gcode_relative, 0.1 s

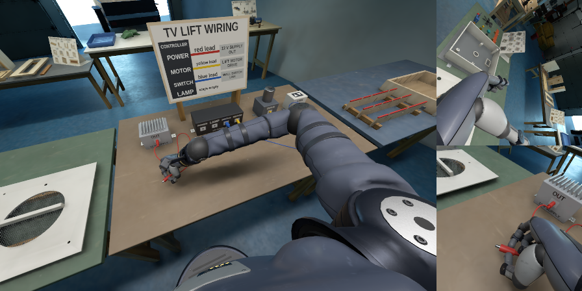R 452 48 41, -22 35 -91, 89 46 -4, 2, tips 18 34 105, 19 58 107, 7 44 65, -10 41 58, -21 40 52. L 452 470 479, 99 9 -11, 13 -91 40, 96, tips 15 12 123, 21 -106 124, 4 -106 125, -13 -107 122, -28 -104 102. Base. Head -22 49. Camera 122 -28 564, 60 -24 -76, -37 -93 0

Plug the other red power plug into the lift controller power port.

T1 G91 G1 X4.3 Y-6.6 Z3.8 A0.3 B1.0 C-3.6 S0.6
